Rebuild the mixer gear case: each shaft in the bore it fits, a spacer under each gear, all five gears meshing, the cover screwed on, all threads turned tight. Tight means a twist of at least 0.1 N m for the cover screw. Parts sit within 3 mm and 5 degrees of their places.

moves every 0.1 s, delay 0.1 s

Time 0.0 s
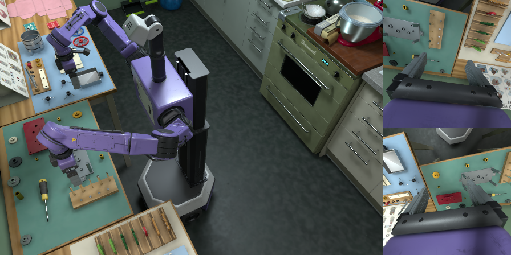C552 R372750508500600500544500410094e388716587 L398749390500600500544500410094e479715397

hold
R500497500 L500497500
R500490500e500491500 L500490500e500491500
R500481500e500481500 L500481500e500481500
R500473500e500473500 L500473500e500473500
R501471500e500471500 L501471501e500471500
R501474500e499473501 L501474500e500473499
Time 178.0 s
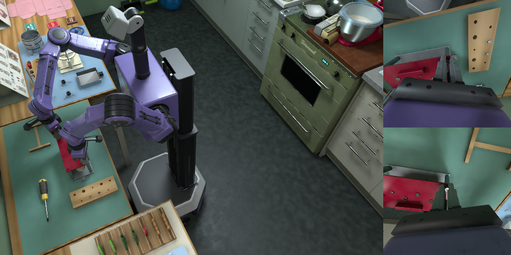C552 R346803468500600500432500573010e352725548 L386803435500600500504500400009e444692413

R500500500500559500500 L500501500500550500500
R500500500500566500500 L500501500500555500500
R500500500500567500500 L500501500500557500500e502520469
R500500500500567500500 L500501500500557500500
R500500500500567500500e515478489 L500501500500557500500
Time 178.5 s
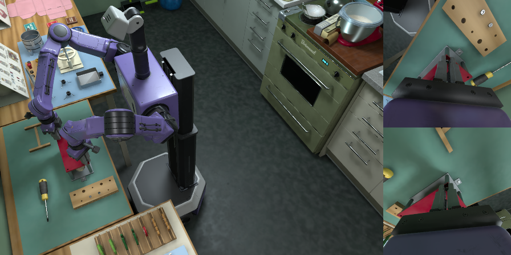C552 R346803468500600500506500600010e355718546 L386803435500600500441500419009e445697404

R500500500500567500500 L500501500500557500500
R500500500500567500500 L500501500500557500500
R500500500500567500500e519478484 L500501500500557500500e501524476
R501500500501567500500 L500501500500557500500
R501500500501567500500 L500501500500557500500
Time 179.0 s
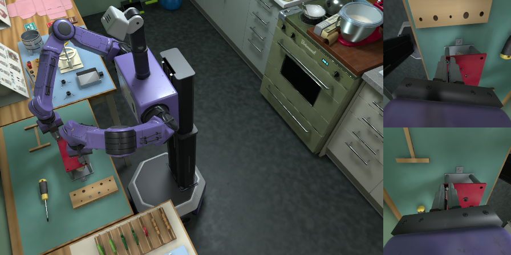C552 R346803468500600499586500551010e362708540 L386803435500600500401500488009e445706394

R501500500501567500500e523481480 L500501500500557500500
R501500500500567500500 L500501500500557500500
R501500500500567500500 L500500500500557500500e501524483
R501500500500567500500 L500500500500557500500
R501500500500567500500 L500500500501557500500
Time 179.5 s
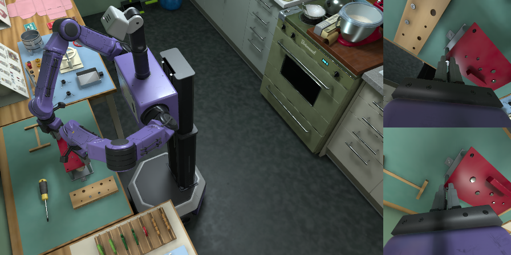C552 R346803468500600500591500458010e372700532 L386803435500600499424500564009e446714387

R501500500500567500500 L500500500501557500500
R501500500500567500500 L500500500500557500500
R501500500500567500500e524495478 L500500500500556500500e501521490
R501500500500567500500 L500500500500556500500
R501500500500564500500e519499483 L500500500500553500500
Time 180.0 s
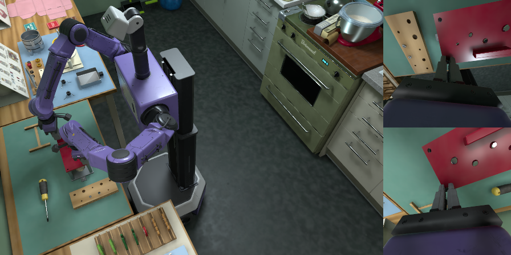C552 R346803468500600500516500401010e383696523 L386803435500600500496500600009e446723382

R501500500500546500500 L500500500500539500500
hold
hold
hold
hold
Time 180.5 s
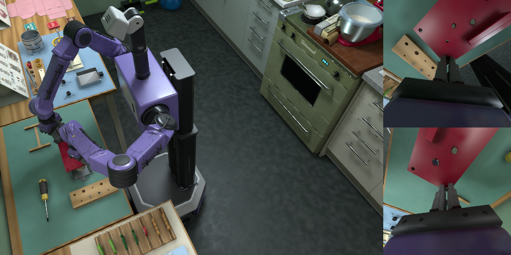C552 R346803468499600500466500406010e389696518 L386803435500600500537500593009e446728380

R501500500500499499510 L500500500500500500510
R501500500500499499507 L500500500500500500508
hold
hold
R500500500500496500500 L500500500500496500500
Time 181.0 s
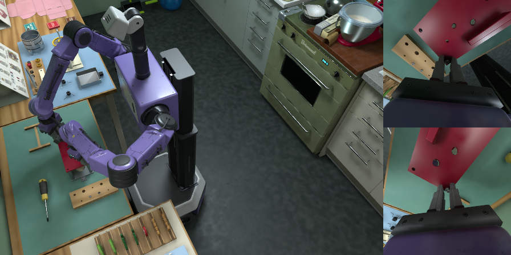C552 R346803468500600500466500406017e388696518 L386803435500600500537500593017e446728380

R500500500500478500500 L500500500500477500500
R500500500500457500500 L500500500500456500500
R500500500500440500500 L500499500500439500500e501482507
R499500501500433500500 L500500501500432500500
R500500500500432500500 L500500501500430500500
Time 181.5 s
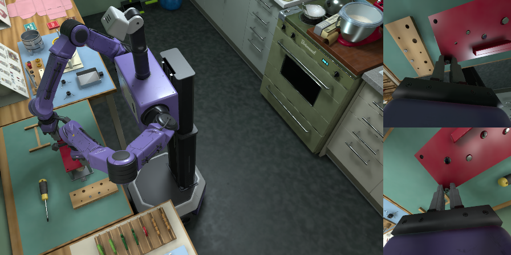C552 R346803468500600500514500401017e384696522 L386803434500600500489500599017e446724381

R500500500500432500500e472509524 L501500500500429500500e500476513
R500500500500432500500 L500499500500430500500
R500500500499432500500 L500499500500430500500e500476515
R500500500499432500500 L500500500500430500500
R500500500500432500500 L500500500499430500500
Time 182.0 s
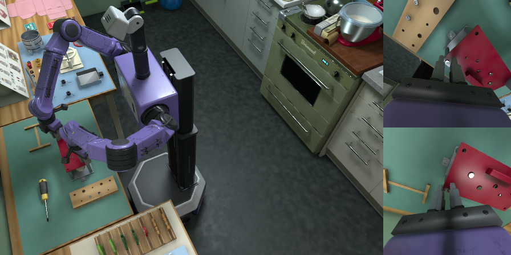C552 R346803468500600500590500457017e373700531 L386803435500600500409500542017e446714387

R500500500500431500500e475520520 L500500500500430500500e499474523
R500500500500431500500 L500499500500430500500
R500500500500432500500 L500499500500429500500
R499500500500432501500e479523518 L500499500500430500500e498474530
R500500500499432500500 L500500500500430500500
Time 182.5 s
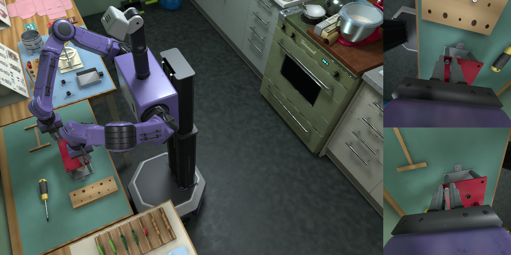C552 R346803468500600500585500553017e363708540 L386803435500600500417500445017e445703397

R500500501499432500500 L500500500500430500500
R500500500500432500500 L500500500500430500500e497478536
R500500500500432500500 L500499500500430500500
R500500500500432500500e486525511 L500499500500430500500
R500500500500432500500 L500500499500430500500
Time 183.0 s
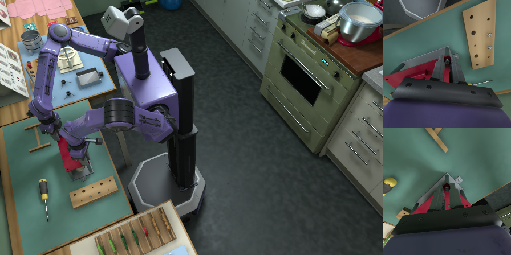C552 R346803468500600500502500600017e355718545 L386803435500600500503500400017e444693411

R500500500499431500500 L500500500500430500500
R500500500499431500500e490524508 L500500500500430500500
R500500500500431500500 L500500500500430500500
R500500500500432500500 L500500500500430500500
R500500500500432500500e493523505 L500500500500430500500e498496536
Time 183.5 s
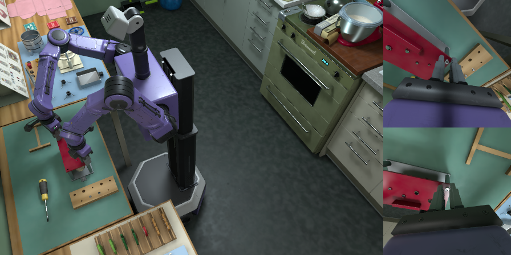C552 R346803468500600500417500556017e351728549 L386803435500600500587499451017e443687429

R500500500500432500500 L500500500500431500500
R500500501500434500500 L500499500500433501500e499499525
R500500500500437500500e494528504 L500500500500436501500e499500516
R500500500499453500500e494530504 L500500500500452501500
L501500499500473500500e500500501
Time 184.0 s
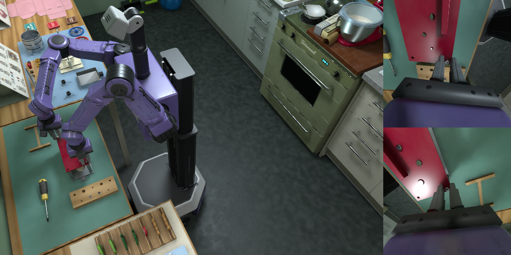C552 R346803468500600500406500465017e348737551 L386803435500600500590500544017e442686442

R500500500500490500500
R500500500
L500500500500500500500
hold
R500500500500501500483 L500500500500500500482
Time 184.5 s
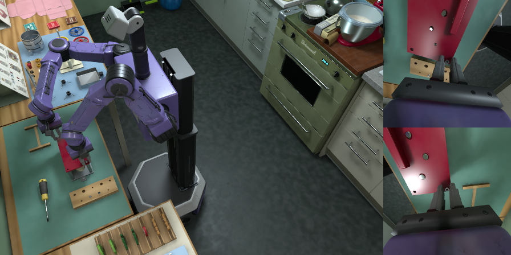C552 R346803468500600500413500451017e347742552 L386803435500600500582500558017e442686442

hold
L500500500
hold
R500500500500508500500 L500500500500509500500
R500500500500528500500 L500500500500529500500
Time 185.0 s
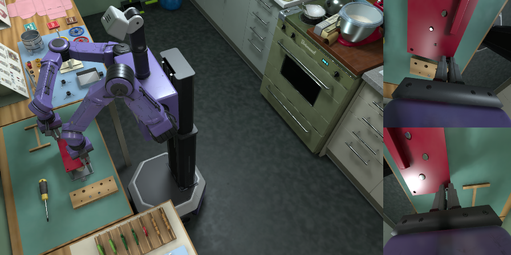C552 R346803468500600500412500452010e347742552 L386803435500600500582500558009e442686442

R500500500500549500500 L500500500500550500500
R500500500500563500500e503482498 L500500500500564500500
R500500500500567500500 L500500500500569500500
R500500500500568500500 L500500500501570499500e504507457
R500500500500568500500 L500500500501570499500
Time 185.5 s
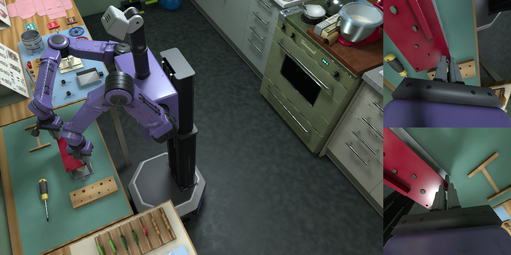C552 R346803468500600500403500523010e348737551 L386803435500600499599500485009e443686433

R501500500500569500500 L501500500501570499500
R501500500500569500500e507478495 L501500500500570500500e503514456
R501500500500569500500 L501500500500570500500
R501500500500568500500 L501500500500570500500
R501500500500568500500e510478492 L501500500501570499500
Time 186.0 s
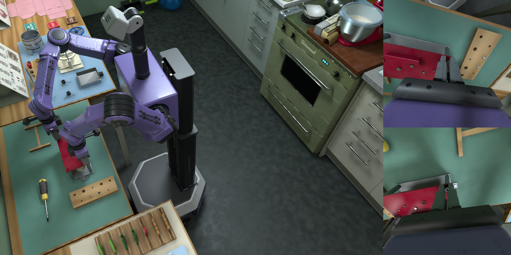C552 R346803468500600500467500594010e351727549 L386803435500600499539499408009e444691415

R501500500500568500500 L501500500501570499500
R501500500500569499500 L501500500500570499500e502527461
R501500500500569499500 L501500500500570500500
R501500500500569500500e514477488 L501500500500570500500
R501500500501568500500 L501500500500569500500
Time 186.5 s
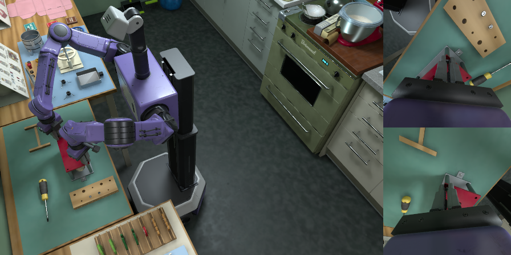C552 R346803468500600499568501573010e357715545 L386803435500600500434500425009e445703396

R501500500501568500500 L501500499500570500500
R501500500500568500500 L501500499500570500500e501529476
R501500500500569500500 L500500499500570500500
R501500500500568500500e520481483 L500500499500570500500
R501500500500568500500 L500500499500570500500
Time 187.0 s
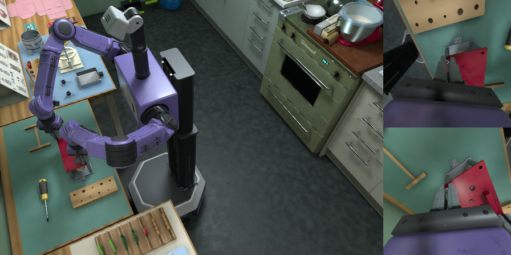C552 R346803468500600500600500492010e363707539 L386803435500600500400500506009e446712388

R501500500500568499500 L500500499500570500500e501526484
R501500500500569499500 L500500499500570500500
R501501500500569499500 L500500499500570500500
R501500500501568500500 L500500499500570500500e500523489
R501500500501568500500 L500500500500570500500
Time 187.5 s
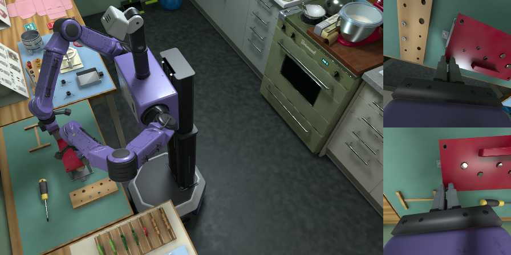C552 R346803468500600499548499412010e373700531 L386803435500600500453500588009e446722382

R501500500501568500500e525492478 L500500500500570500500
R500500500500560500500 L500500500500562500500
R500500500500540500500 L500500500500541500500
hold
hold
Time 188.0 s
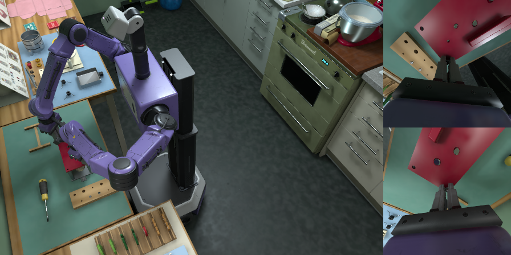C552 R346803468500600500468500405010e383696523 L386803435500600500535500594009e446730379

hold
hold
R500500500500500500510 L500500500500500500510
R500500500500500500508 L500500500500500500508
hold
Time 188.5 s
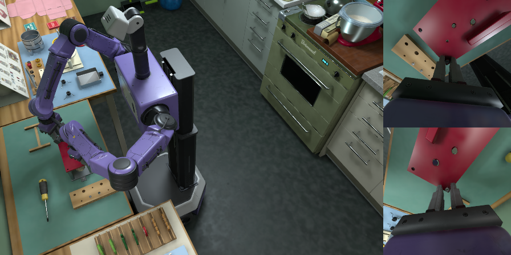C552 R346803468500600500466500406019e383696522 L386803435500600500537500593019e446731378

hold
R501500500500491500500 L500500500500491500500
R501500500500471500500 L500500500500470500500e500494502
R501500500500451500500 L500500500500449500500
R500500500500437500500 L500500501500436500500
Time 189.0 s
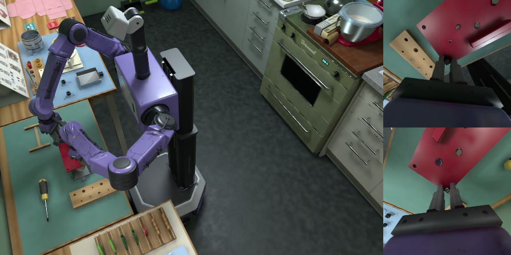C552 R346803468500600500491500400018e380697525 L386803434500600500511500599017e446729379

R499500500500433500500 L500500501500431500500e500480508
R499500501500432500500 L500500501500430500500
R499500500500432500500e473515523 L500499500500430500500
R500500500500431500500 L500499500500430500500
R500500500500431500500 L500499500500430500500e500477513
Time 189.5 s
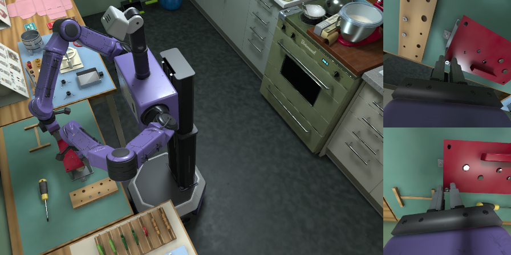C552 R346803468500600500571500430018e372700532 L386803435500600500429500570017e446722382

R500500500500432500500 L500500500500430500500
R500500500500432500500e477521519 L500500500500430500500
R500500500500432500500 L500500500500429500500
R500500500500432500500 L500500500500429500500e499474521
R500500500499432500500 L500500500500429500500
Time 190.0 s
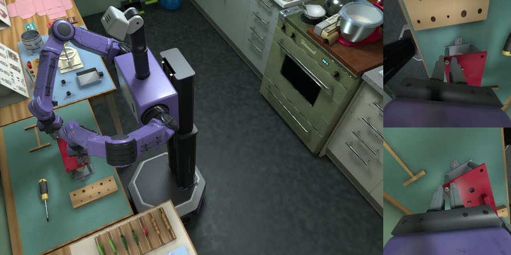C552 R346803468500600500598500522018e362709540 L386804435500600500403500476017e446711389

R500500500499432500500e482525515 L500499500500430500500
R500500500499431500500 L500499500500430500500
R500500501500431500500 L500499500500430500500e498475530
R500500501500432500500 L500500500500430500500
R500500500500432500500e488524509 L500500500500430500500
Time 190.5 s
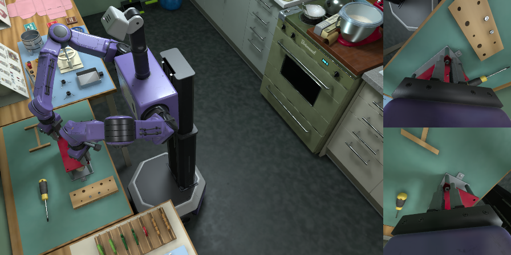C552 R346803468501600500535500594018e355719546 L386803435500600500470500405017e445700400

R500500500500432500500 L500500500500430500500
R500500500499431500500 L500499500500430500500
R500500500499431500500e491524507 L500499500500430500500e498483538
R500500500499432500500 L500499500500430500500
R501500500500432500500 L500500499500430500500
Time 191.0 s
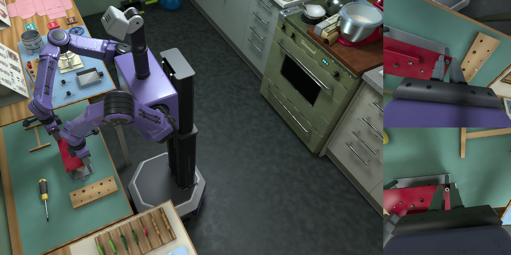C552 R346803468501600500440500580018e350728549 L386803435500600500565500424017e444691416

R500500500500432501500e494522504 L500500499500430500500
R500501500500431500500 L500500500500430500500
R500501500500431500500 L500500500500430500500
R500500500500432500500e496523503 L500500500500430501500e498497537
R500500500500440500500 L500500500500439501500
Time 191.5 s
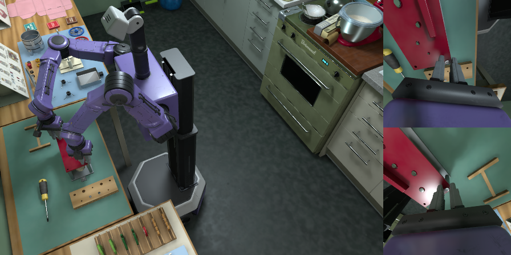C552 R346803468500600500400500494018e348737551 L386804435501600500599499516017e442687433

R500500500500460500500 L500500500500460501500
L500500500500481500500
hold
hold
hold
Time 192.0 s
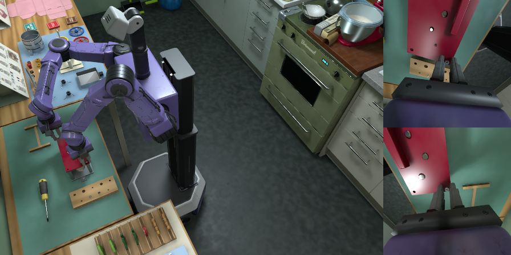C552 R346803468500600500413500451018e347743552 L386804435500600500581500558017e442686442

R501500500500500500482 L501500500500500500483
hold
hold
hold
R500500500500509500500 L500499500500509500500
R500500500500529500500 L500500500500529500500
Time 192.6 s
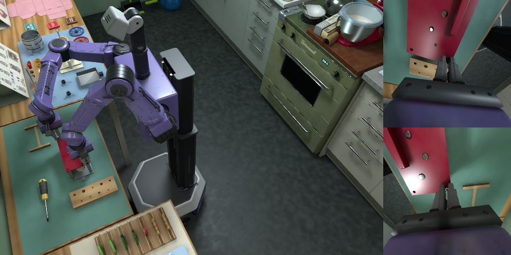C552 R346803468500600500413500451009e347742551 L386804435500600500581500558009e442686442

R500500500500549500500e502487499 L500500500500551500500
R500500500500563500500 L500500500500564500500
R500500500500567500500 L500500500500569500500e504504458
R500500500500568500500 L500500500501570500500
R500500500500568500500e505480497 L500500500501570499500
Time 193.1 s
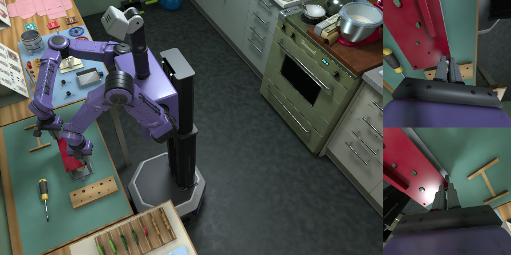C552 R346803468500600500401500513009e348737551 L386804435500600499600500496009e443687432

R500500500500569500500 L500500500501570499500
R500500500500569500500 L501500500500570500500
R500500500500569500500e507478494 L501500500500570500500e504517458
R500500500500569500500 L501500500500570500500
R500500500500568500500 L501500500500570499500
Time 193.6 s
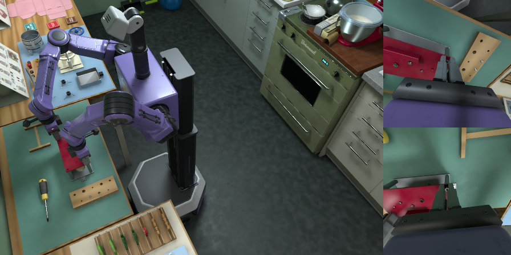C552 R346804468500600500457500590009e351727549 L386804435500600500549500413009e444691415

R500500500500568500500e510478491 L501500500500570499500e502524461
R500500500500568500500 L501500500500570499500
R500500500501569500500 L501500500500570499500
R501500500501569500500e514477488 L501500500500570499500e502528468
R501500500501569500500 L500500500501570500500
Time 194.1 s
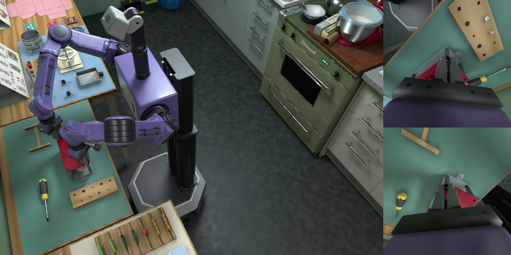C552 R346804468500600499552500585009e355718546 L386804435500600499451499413009e445701399

R501500500500568500500 L500500500501570500500
R501500500500568500500e518478485 L500500500501570500500e502528476
R501500500500568500500 L500500500500570500500
R501500500500569500500 L500500500500570500500e501527481
R501500500500569500500 L500500500500570500500
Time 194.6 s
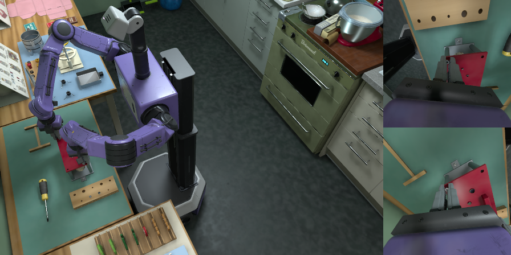C552 R346804468500600500600500503009e362708540 L386804435500600500400500496009e446713388

R501500500500569499500 L500500500500570500500
R501500500500568499500e523484479 L500500500500570500500e501525486
R501500500500568500500 L500500500500570500500
R501500500501568500500 L500500500501570500500
R501500500501568500500e525489477 L500500500501570500500e501523490
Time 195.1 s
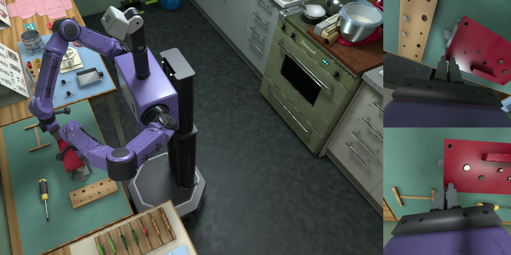C552 R346804468500600500557500418009e372700532 L386804435500600500444500583009e446723382

R501500500500568500500 L500500500501571500500
R501500500500560500500 L500500500500562501500
R501500500500540500500 L500500500500541501500
hold
L500500500500506500500
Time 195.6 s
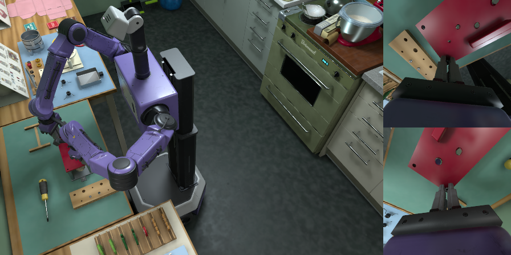C552 R346804468500600500471500404009e382696523 L386804435500600500532500595009e446731378

hold
hold
R501500500500500500510 L500500500500500500510
R501500500500500500508 L500500500500500500508
hold
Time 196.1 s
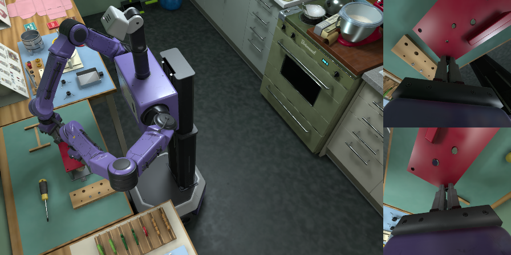C552 R346804468500600500466500406018e383696522 L386804435500600500537500593020e446731378

hold
R500500500500498500500 L500500500500498500500
R500500500500482500500 L500500500500481500500e501498500
R500500500500460500500 L500500500500459500500
R500500500500442500500 L500499500500441500500
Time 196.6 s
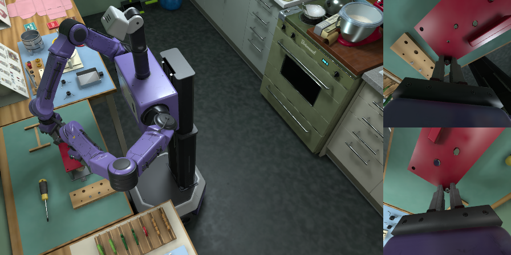C552 R346804468500600500475500403017e383696523 L386804434500600500527500596017e446731378

R499500500500434500500e472510523 L500499501500433500500e500480508
R499500501500432500500 L500499501500430500500
R499499500500432500500 L500500500500430500500
R500500500500432500500 L500500500500429500500e500478511
R500500500500432500500 L500500499500430500500
